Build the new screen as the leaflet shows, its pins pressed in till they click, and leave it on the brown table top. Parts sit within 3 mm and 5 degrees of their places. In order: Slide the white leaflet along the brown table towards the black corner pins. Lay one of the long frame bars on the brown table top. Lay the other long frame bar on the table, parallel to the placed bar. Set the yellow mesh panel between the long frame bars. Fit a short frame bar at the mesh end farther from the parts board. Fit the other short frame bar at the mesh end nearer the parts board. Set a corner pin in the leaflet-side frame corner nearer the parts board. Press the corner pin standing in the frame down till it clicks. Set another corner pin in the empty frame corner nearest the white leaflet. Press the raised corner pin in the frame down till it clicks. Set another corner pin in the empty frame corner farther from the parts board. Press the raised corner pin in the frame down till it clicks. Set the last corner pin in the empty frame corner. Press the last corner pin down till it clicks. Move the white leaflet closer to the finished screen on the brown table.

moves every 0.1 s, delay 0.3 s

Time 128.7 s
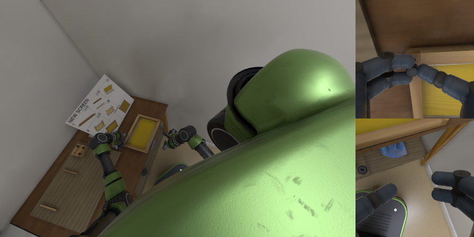C562 R484693317463582544553480582040t500471630i512528630m488528631e570640241 L401711313499600497544504590003t500511629i512491629m488491629e441653226 E463562

L500495499
L498496501
L499500501
L499502500
L500504499
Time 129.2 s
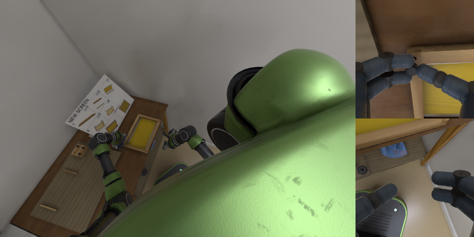C562 R484693317463582544553480582040t500471630i512528630m488528631e570640241 L401711312499600496544504590003t500510629i512491631m488490631e441653226 E463562

L500504499
L501504499
hold
hold
L500503499
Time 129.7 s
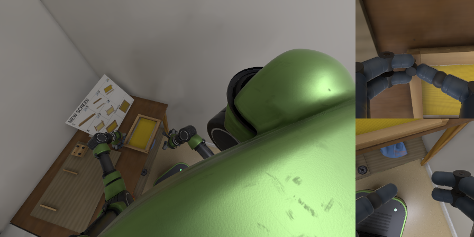C562 R484693317463582544553480582040t500471630i512528630m488528631e570640241 L401711313499600497544504590003t500510629i512491631m488490631e441653227 E463562

hold
hold
L500499499
L501496498
L503495498
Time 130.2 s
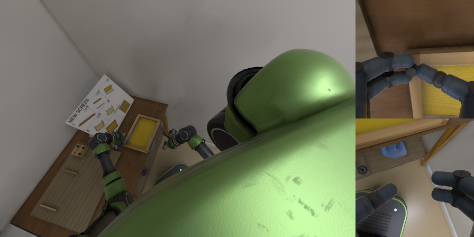C562 R484693317463582544553480582040t500471630i512528630m488528631e570640241 L401711313499600497544504590002t500510628i512491631m488490630e440653227 E463562

L504497497t500498499i500502499m500503499
L504499498
L503502498
L502504499
L501505499
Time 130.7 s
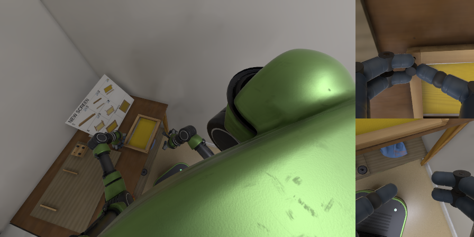C562 R484693317463582544553480582040t500471630i512528630m488528631e570640241 L402710312499600496544504590003t500510629i512491631m488490631e441653226 E463562

hold
L500503499
L500503499
hold
hold
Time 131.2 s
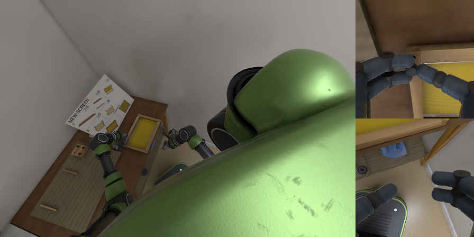C562 R484693317463582544553480582040t500471630i512528630m488528631e570640241 L402711312499600497544504590002t500510629i512491630m488491631e441653226 E463562

L500499499
L500495499
L497495500
L495496502
L495500502
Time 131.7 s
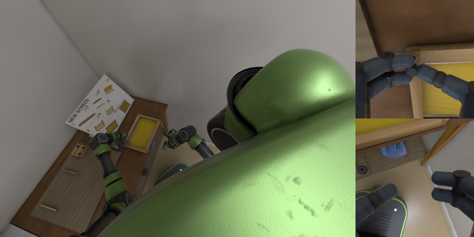C562 R484693317463582544553480582040t500471630i512528630m488528631e570640241 L402711313499600497544504590002t500510628i512491630m488491630e441653226 E463562

L498502501
L499504500
L500504499
L500503499
L501503499
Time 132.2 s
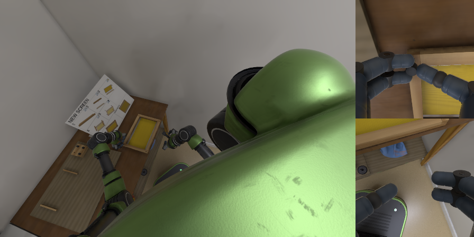C562 R484693317463582544553480582040t500471630i512528630m488528631e570640241 L401711313499600496544504590003t500510629i512491631m488490631e440652227 E463562

hold
hold
L500499499
L501496498
L502495499
